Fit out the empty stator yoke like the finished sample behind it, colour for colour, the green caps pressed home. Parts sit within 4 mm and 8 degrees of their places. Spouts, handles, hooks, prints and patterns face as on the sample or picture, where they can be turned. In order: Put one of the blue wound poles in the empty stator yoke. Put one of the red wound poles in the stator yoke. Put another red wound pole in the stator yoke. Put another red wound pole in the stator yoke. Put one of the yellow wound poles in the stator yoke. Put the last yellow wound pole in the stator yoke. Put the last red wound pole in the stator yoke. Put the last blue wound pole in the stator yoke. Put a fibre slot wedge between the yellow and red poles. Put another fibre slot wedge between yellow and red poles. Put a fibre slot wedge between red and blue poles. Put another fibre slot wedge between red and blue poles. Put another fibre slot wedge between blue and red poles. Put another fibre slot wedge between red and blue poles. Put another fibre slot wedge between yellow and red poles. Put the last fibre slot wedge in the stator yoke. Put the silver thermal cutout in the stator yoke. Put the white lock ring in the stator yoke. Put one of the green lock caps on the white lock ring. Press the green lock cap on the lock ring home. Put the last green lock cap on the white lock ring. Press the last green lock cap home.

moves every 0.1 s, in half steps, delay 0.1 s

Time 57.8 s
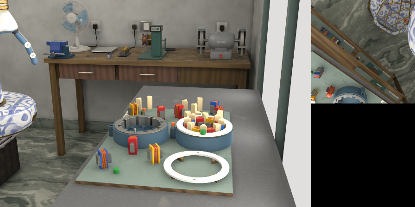C518 R391554513500600499496501600142t500418647i571541647m429541647e330478565

hold
B502501500
B508502500
B517505500
B526507500
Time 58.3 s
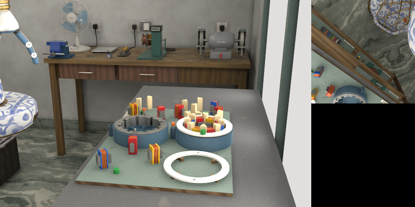C518 R392554514500600500497500600142t500418647i571541647m429541647e331478565

B533509500
B539511500
B544512500
B547513500
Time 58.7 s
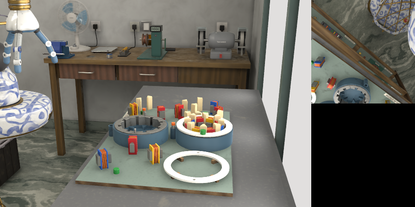C518 R407554518500600500497500600142t500418647i571541647m429541647e344478569

B548513499
B548513499
B546513500
B543512500
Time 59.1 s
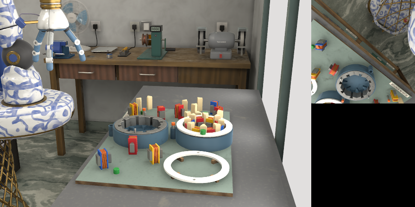C518 R425554524500600499497501600142t500418647i571541647m429541647e364478575

B538511500
B531509500
B523507500
B515504500
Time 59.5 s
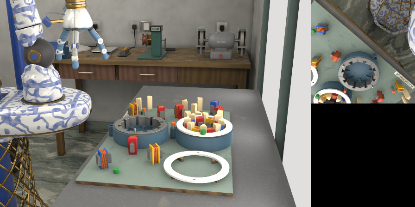C518 R442554529499600499497501600142t500418647i571541647m429541647e380478581

B508502500
hold
hold
hold
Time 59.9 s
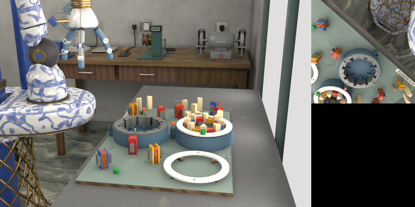C518 R445554530499600499497501600142t500418647i571541647m429541647e384478582

hold
R503500493500508500500t500502500i498499500m502499500
R507500482500516500500t500508500i493496500m507496500
R515500469500530500500t500512500i490494500m510494500
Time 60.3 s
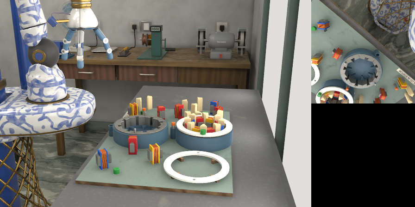C518 R445554529500600500501500600142t500420647i569540647m431540647e385478582

R521500458500540500500t500511500i491495500m509495500
R526500446500552500500t500508500i491495500m509495500
R529500439498560499500t500506500i491495500m509495500
R532502436498564499500t500505500i491495500m509495500
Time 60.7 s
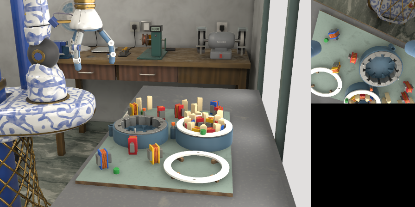C518 R449554521499600500527500596119t500433647i558534647m442534647e397477581

R530510434500564500500t500505500i491495500m509495500
R530532434500564500500t500507500i491495500m509495500
R529556439498560499500t500508500i491494500m509494500
R523582449498550499500t500508500i490494500m510494500
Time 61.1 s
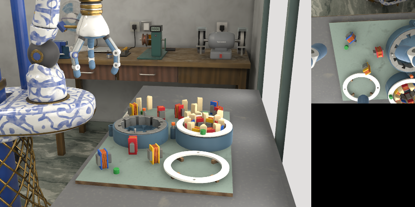C518 R456559506499600501572500570094t500441647i546527647m454526647e417479577

R518600458498540499500t500508500i490494500m510494500
R514614470498528499500t500508500i489494500m511494500
R508616481498520499500t500508500i489494500m511494500
R503616490498512499500t500511499i489494499m511494499e553536473
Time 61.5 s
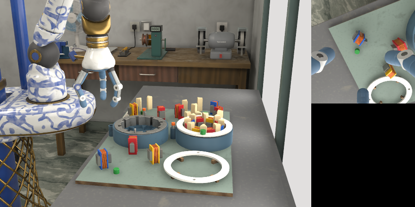C518 R460580498500600501587500549068t500452647i533519647m466519647e434486570

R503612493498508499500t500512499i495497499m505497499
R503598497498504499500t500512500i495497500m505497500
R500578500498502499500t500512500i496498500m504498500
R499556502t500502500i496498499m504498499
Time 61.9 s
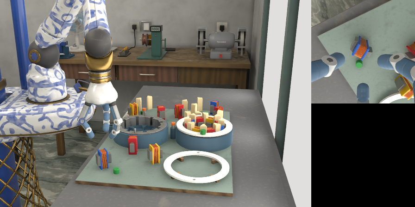C518 R461602496500600501590500543045t500466647i525515647m475515647e444494563

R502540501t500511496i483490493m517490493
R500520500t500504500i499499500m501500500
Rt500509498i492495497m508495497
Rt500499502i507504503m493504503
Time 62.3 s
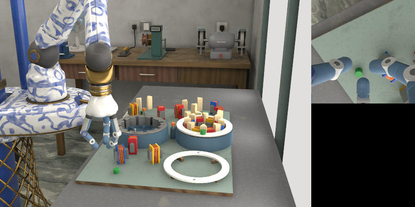C518 R461609496500600500590500543027t500475645i517510644m483510644e447498560

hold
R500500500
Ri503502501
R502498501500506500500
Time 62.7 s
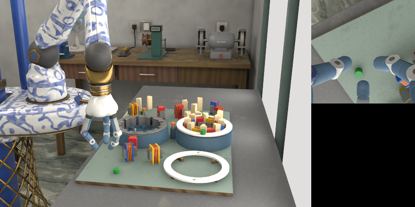C518 R461609496500600500590500543034t500474647i522512646m478513646e446497560

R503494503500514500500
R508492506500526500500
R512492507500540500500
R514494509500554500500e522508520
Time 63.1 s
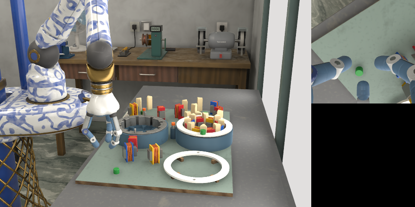C518 R462608497500600500595500530035t500474647i522513646m478513646e447497561

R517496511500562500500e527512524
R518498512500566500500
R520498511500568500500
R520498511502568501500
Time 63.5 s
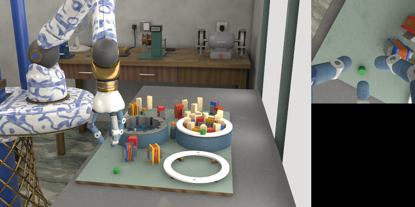C518 R465607499500600500599500485035t500474647i522513647m478513646e452499566

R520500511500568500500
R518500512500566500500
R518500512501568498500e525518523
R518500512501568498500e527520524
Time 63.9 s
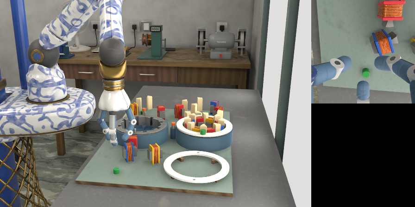C518 R469607501500600500583500445035t500474647i522513647m478513646e456502570

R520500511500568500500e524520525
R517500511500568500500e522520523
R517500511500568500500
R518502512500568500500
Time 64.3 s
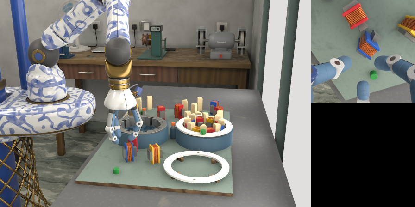C518 R473607504500600500541500409035t500474647i522513647m478513646e462507575

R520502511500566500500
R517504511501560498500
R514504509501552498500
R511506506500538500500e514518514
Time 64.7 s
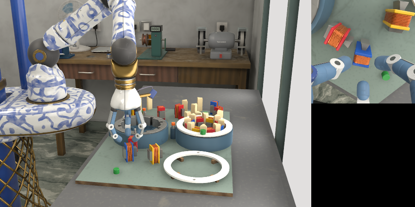C518 R477608506500600500496500400035t500474647i522513647m478513646e465510579

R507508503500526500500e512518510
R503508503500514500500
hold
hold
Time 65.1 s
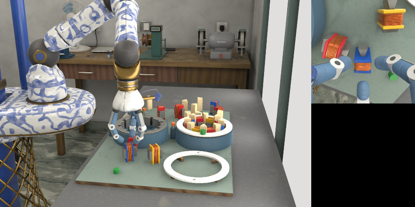C518 R478609507500600500479500402035t500474647i522513647m478513646e468514581

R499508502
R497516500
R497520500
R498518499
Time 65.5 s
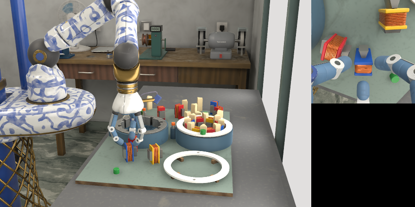C518 R478611507500600500479500402035t500474647i522513647m478513646e468514581

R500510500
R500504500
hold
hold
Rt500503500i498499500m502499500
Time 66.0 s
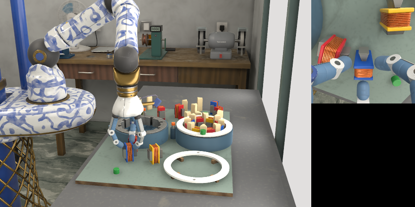C518 R478614507500600500480500402035t500474647i522513647m478513646e469515580

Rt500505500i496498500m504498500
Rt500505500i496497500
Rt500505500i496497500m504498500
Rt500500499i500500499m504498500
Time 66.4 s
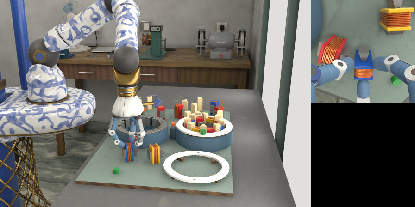C518 R478614507500600500480500402029t500478647i520512647m481511646e469515580

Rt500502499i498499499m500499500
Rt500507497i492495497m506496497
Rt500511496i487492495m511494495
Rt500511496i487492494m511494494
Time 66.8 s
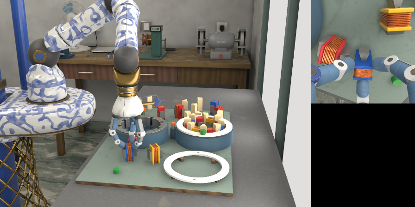C518 R478614507500600500480500402026t500479647i519511647m482510646e469515580

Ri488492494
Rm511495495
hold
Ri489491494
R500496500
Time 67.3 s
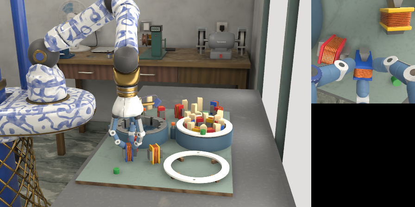C518 R478614507500600500479500402025t500480647i518512647m483509646e469515580

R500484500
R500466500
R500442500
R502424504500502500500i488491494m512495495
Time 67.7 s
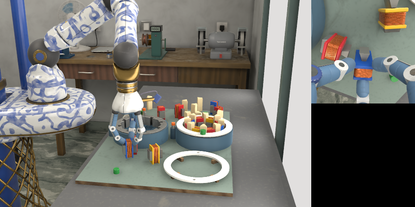C518 R478609507500600500479500402025t500480647i519511647m483509646e467514581

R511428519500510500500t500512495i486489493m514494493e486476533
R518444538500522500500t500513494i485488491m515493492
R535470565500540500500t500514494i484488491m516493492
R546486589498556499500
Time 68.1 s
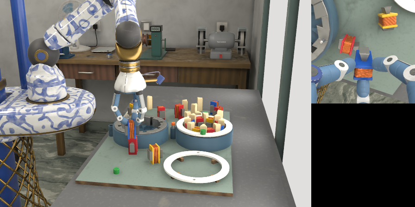C518 R481596513500600500468500405025t500480646i519511647m483510646e464508587

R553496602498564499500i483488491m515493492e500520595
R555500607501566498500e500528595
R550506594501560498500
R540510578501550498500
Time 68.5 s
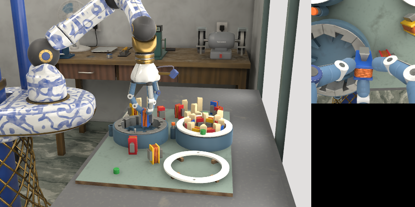C518 R492596534501600498430500429025t500480646i519511647m484510646e464511607

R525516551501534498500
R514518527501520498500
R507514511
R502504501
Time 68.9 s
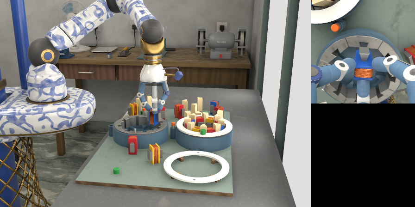C518 R497599543501600498416500446025t500480646i519511647m484510646e463516616

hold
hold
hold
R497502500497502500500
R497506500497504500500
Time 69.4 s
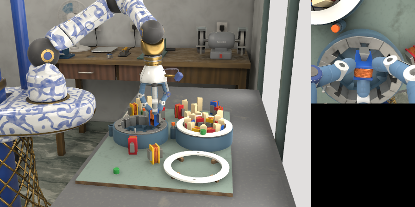C518 R497600543501600499416500446025t500480646i519511647m484510646e463516616

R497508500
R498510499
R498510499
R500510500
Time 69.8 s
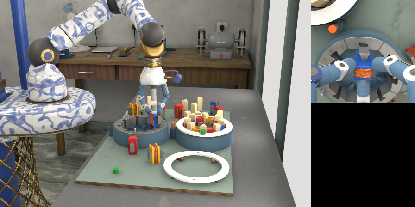C518 R497602543501600497415500447025t500480646i519511647m484510646e464517617

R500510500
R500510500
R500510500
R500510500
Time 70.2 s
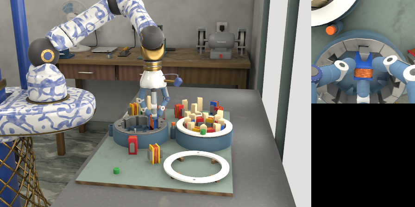C518 R497604543501600497415500447025t500480646i519511647m484510646e465518617

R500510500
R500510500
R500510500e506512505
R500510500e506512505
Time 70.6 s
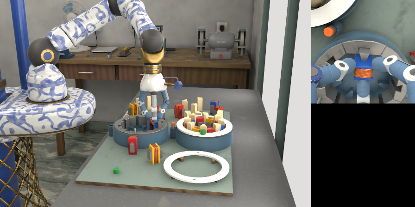C518 R497607543501600497415500447025t500480646i519511647m484510646e465519617

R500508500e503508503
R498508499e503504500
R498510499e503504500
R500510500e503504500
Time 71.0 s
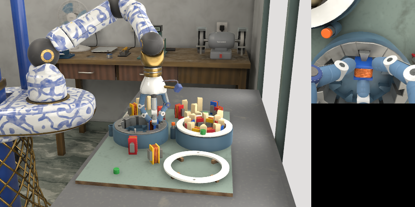C518 R497609543501600497415500447025t500480646i519511647m484510646e466521617

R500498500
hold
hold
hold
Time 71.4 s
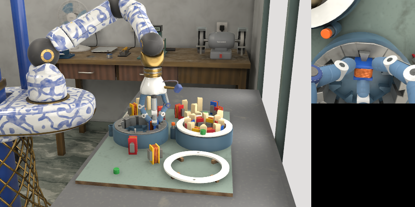C518 R497609543501600497415500447025t500480646i519511647m484510646e466521617

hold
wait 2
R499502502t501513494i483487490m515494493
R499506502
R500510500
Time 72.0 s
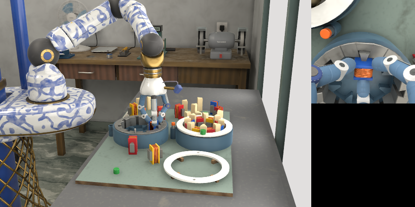C518 R497610543501600497415500447025t500480646i519511647m484510646e467521617

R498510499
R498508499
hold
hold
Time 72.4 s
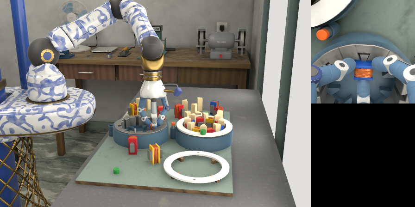C518 R497612543501600497415500447025t500480646i519511647m484510646e467522617

R500500500t501510496i486490493m512495495
Rt500504498i495496497m505498498
Rt500499500i501500500m499500500
Rt500499500i501500500m499501500
Rt500498500i501501500m499501500
Rt500498500i502501500m498501500
Rt500497500i503502500m497502500
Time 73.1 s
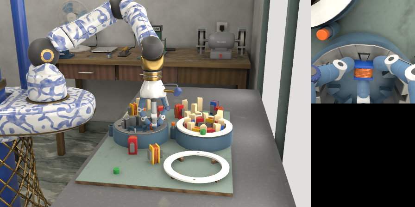C518 R497612543501600497415500447029t500478647i521512647m482511646e467522617

Ri502501500
Rt500498500m498501500
hold
R500498500i499500500m499500501
R498488499
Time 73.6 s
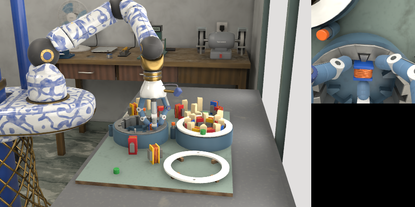C518 R497612543501600497415500447035t500475647i523513647m479513646e467522617

R498474496499498502500
R492460488499486502500m499500500
R483452476502472501500
R475458461502456501500
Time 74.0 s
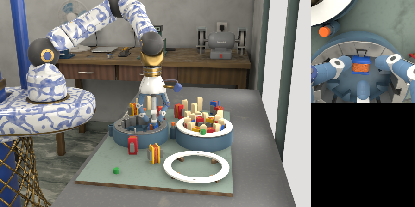C518 R496607542501600497417499444036t500474647i523513647m478513647e466519616

R468470451500446503500e496470458
R466484447500440503500e498474452
R464494445500436503500e498476445
R463504444502436501500e497478441
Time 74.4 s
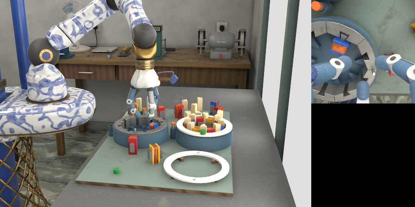C518 R490601533501600498443499418036t500474647i523513647m477513647e464512608

R464512445502438501500
R469522452500446503500
R475532461499458502500
R483534476500474500500
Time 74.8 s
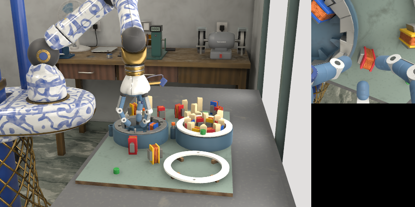C518 R482603522500600500484500401036t500474647i523513647m477513647e464508595

R492528488500488500500
R497516497500496500500
hold
R500500500
